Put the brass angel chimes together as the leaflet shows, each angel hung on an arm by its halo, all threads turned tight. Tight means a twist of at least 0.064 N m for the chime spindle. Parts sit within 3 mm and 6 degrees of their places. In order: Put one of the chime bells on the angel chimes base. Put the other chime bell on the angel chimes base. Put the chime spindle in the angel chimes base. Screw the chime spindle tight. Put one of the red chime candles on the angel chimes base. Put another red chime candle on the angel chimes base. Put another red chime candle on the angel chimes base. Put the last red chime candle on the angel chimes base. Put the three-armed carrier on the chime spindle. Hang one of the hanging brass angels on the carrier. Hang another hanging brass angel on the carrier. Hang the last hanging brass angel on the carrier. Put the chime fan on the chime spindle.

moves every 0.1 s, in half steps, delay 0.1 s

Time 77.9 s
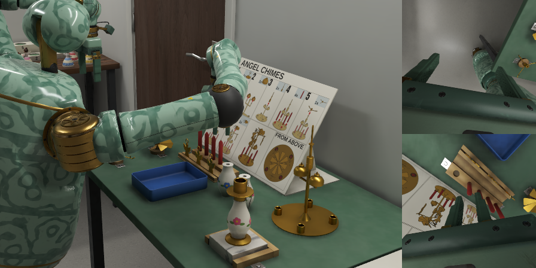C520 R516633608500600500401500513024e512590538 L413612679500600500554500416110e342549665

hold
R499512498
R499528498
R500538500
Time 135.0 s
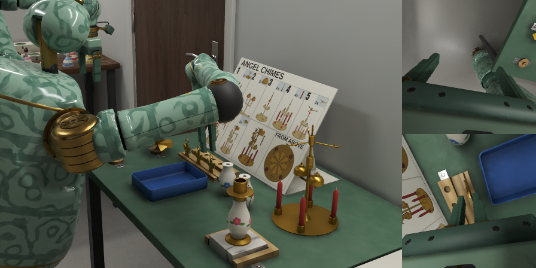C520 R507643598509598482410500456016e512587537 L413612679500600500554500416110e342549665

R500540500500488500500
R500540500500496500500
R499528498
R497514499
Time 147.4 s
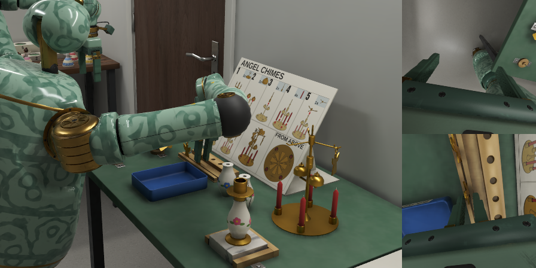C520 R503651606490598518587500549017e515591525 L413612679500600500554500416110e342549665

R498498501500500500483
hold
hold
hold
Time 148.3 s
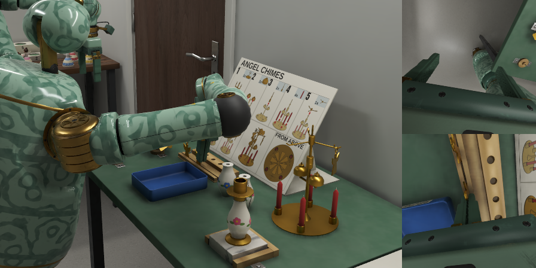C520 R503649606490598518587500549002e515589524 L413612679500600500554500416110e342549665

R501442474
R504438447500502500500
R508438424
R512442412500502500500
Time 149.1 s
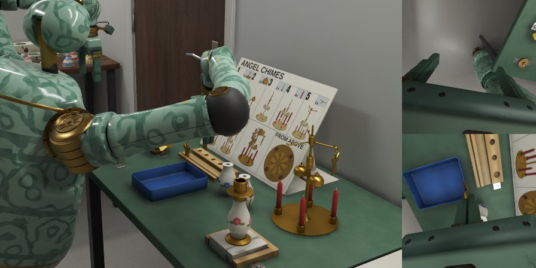C520 R508626578490598519588499547002e510581493 L413612679500600500554500416110e342549665

R539466404498502501500
R544470405
R548474405497502499500
R554476410497504499500
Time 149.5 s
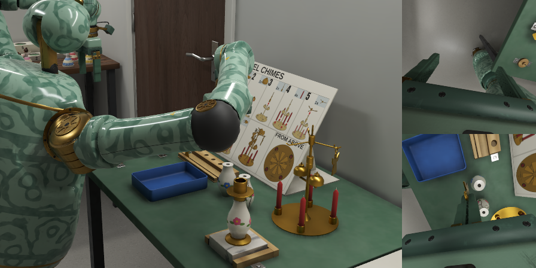C520 R515620560490598520589500546002e505582481 L413612679500600500554500416110e342549665

R559478412
R563480415
R566484418497502499500e480496475
R566488425
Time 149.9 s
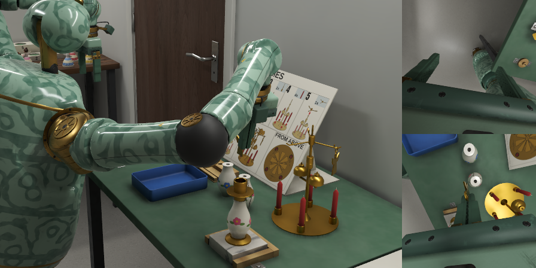C520 R529615539490598520589500545002e498584469 L413612679500600500554500416110e342549665

R565490433497502499500
R557496447
R547502459498502501500
R531506474
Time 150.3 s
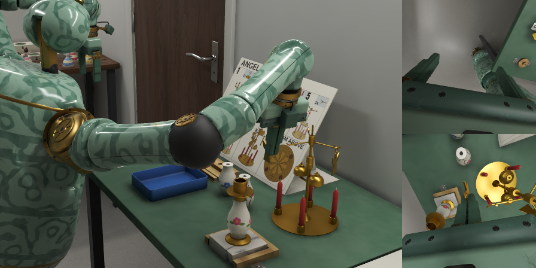C520 R540614527491598519590500544002e497584469 L413612679500600500554500416110e342549665

R518508485
R508504493
hold
hold
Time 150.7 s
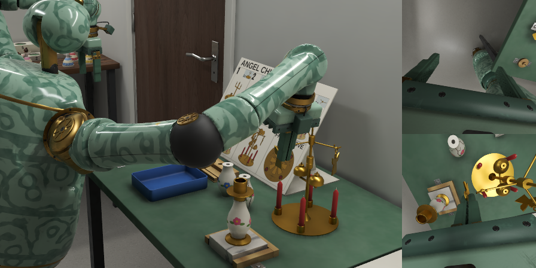C520 R545615523491598519590500543002e498584469 L413612679500600500554500416110e342549665

R500500500
hold
R506500504
R511502507
R512504508
R514502508
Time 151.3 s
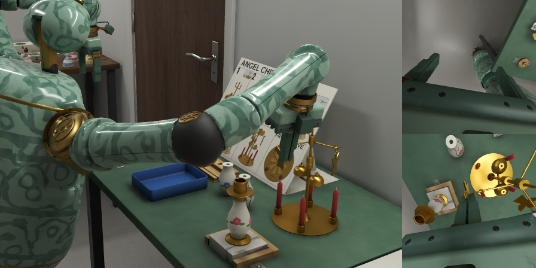C520 R547615524490598519590501543002e499583470 L413612679500600500554500416110e342549665

R514502508501502497500
R513504506
R510506505
R508506505
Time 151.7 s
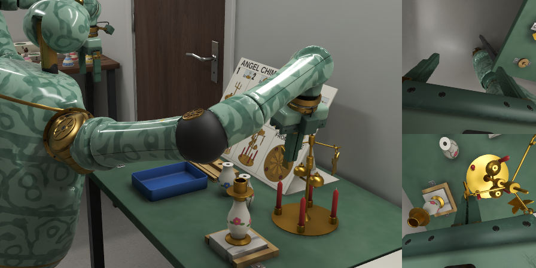C520 R550617526492598519591500542002e500583473 L413612679500600500554500416110e342549665

R505506502
R503506501
R500506500
hold
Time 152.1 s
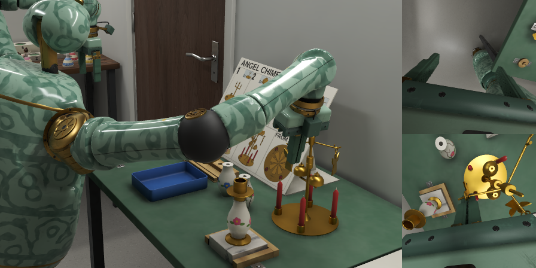C520 R551618526492598519591499542002e501583473 L413612679500600500554500416110e342549665

hold
R499500498
hold
hold
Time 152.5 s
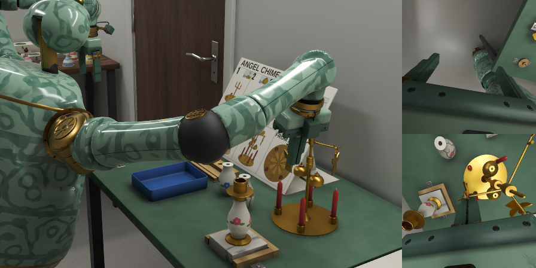C520 R551619526492598519591499542002e501584473 L413612679500600500554500416110e342549665

R498500501500500500512
hold
hold
R499490498
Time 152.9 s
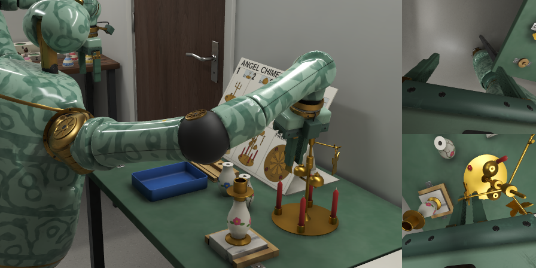C520 R551619526492598519591499542014e501584473 L413612679500600500554500416110e342549665

R499476498
R500460500
R498444501
R488438515498502501503
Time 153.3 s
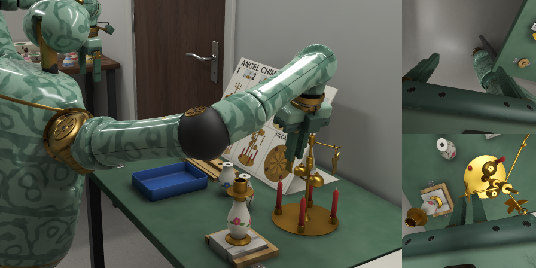C520 R551613526492598519591499542014e501580475 L413612679500600500554500416110e342549665

R476442539496508500500
R463460563495512498500
R452484577495512498500
R444504587496514500500
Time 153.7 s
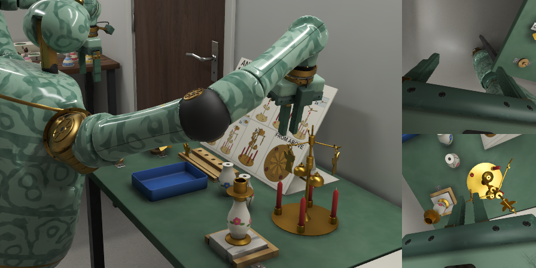C520 R545602536494598517593500537017e502575480 L413612679500600500554500416110e342549665

R445514588497514499500
R445520588497514499500
R445524588496514500500
R445528588496512500500
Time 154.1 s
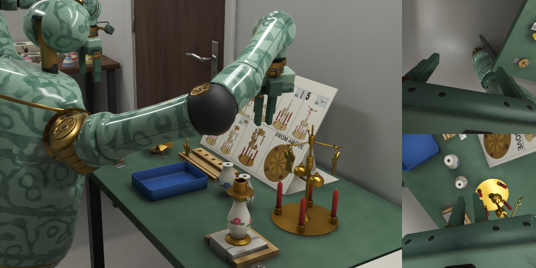C520 R534606555496599513596500527017e506575489 L413612679500600500554500416110e342549665

R445530588497512499500
R446532586497514499500e516496560
R446534584496514500500e514496567
R448536583496514500500
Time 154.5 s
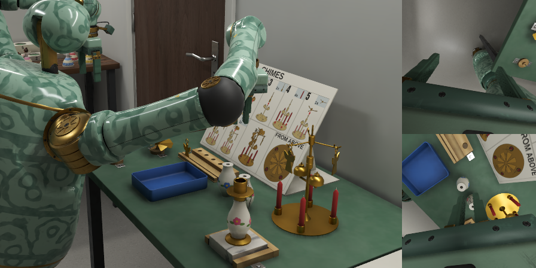C520 R523612574499600509599500517017e509574502 L413612679500600500554500416110e342549665

R448538585497514499500
R448538585497514499500
R448538583496512501500
R448540583496512501500
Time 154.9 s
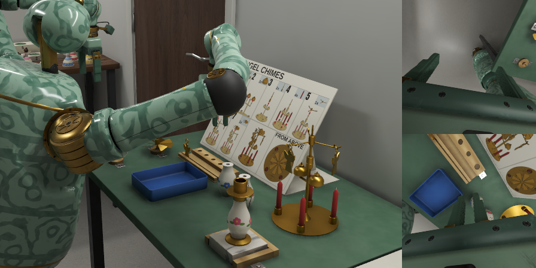C520 R513619590500600506600500508017e511575516 L413612679500600500554500416110e342549665

R449542583497514499500
R451542580497514499500
R454542572498512501500
R461540561498510501500
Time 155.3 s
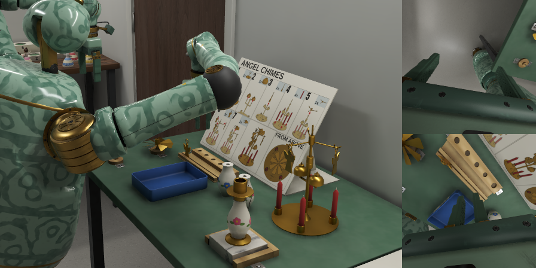C520 R502628608500600502600500498017e510578535 L413612679500600500554500416110e342549665

R470532547498508501500
R480526533498506501500
R488520519500504500500
R493512509
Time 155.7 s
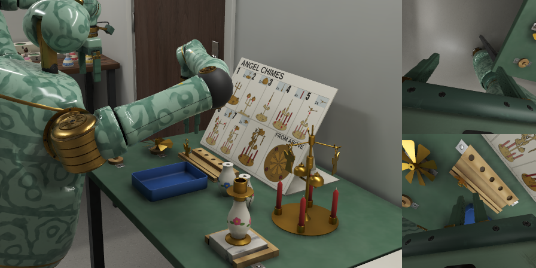C520 R495636619500600500600500491017e506583549 L413612679500600500554500416110e342549665

hold
hold
hold
R500500500500496500500
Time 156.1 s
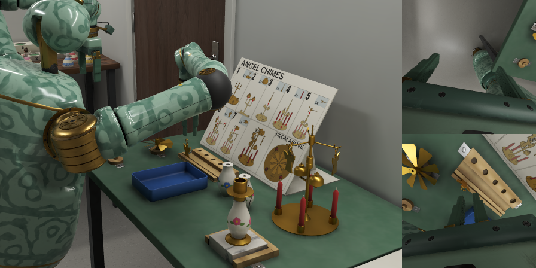C520 R495637620500600500600500491017e506583549 L413612679500600500554500416110e342549665

R500500500500490500500
R499502498500484500500
R499502498500478500500
R499504498500472500500
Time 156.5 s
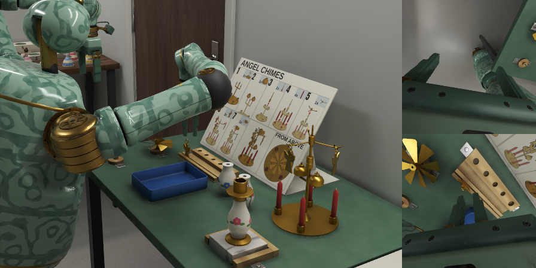C520 R495638620500600500600500500017e506583549 L413612679500600500554500416110e342549665

R499506498500468500500
R499506498500466500500
R500506500500464500500
R500510500500464500500
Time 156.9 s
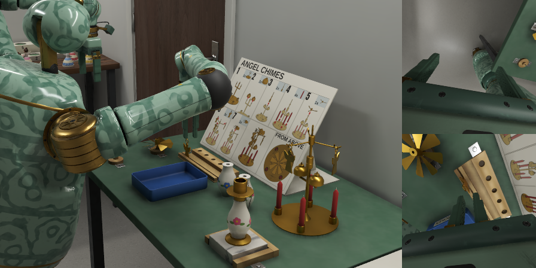C520 R495639620500600500596500527017e506583549 L413612679500600500554500416110e342549665

R499514498500466500500
R499522498500470500500
R499532498502478499500
R497540499502488499500
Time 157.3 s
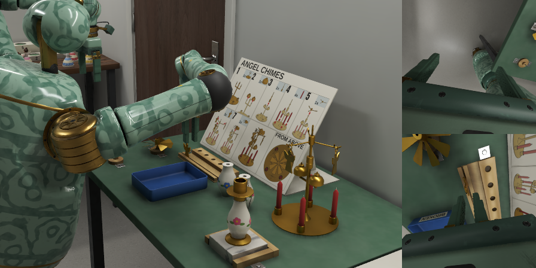C520 R495644620500600500588500548017e507585549 L413612679500600500554500416110e342549665

R498538501500496500500
R500528500
R500516500
hold
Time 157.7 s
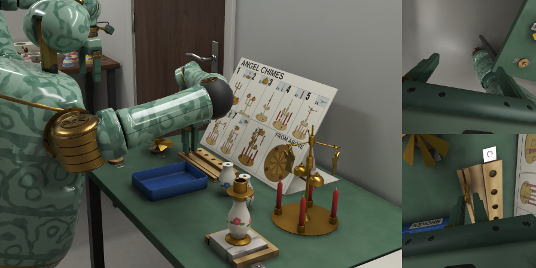C520 R495651620500600500587500550017e507589550 L413612679500600500554500416110e342549665

hold
R499498498500500500483
hold
hold
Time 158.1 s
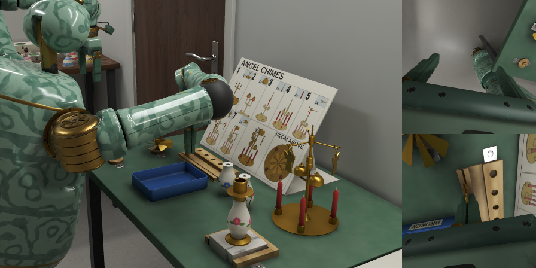C520 R495651620500600500587500550002e507589549 L413612679500600500554500416110e342549665

hold
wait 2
R500484500
R499468498500502500500
R504462494500510500500
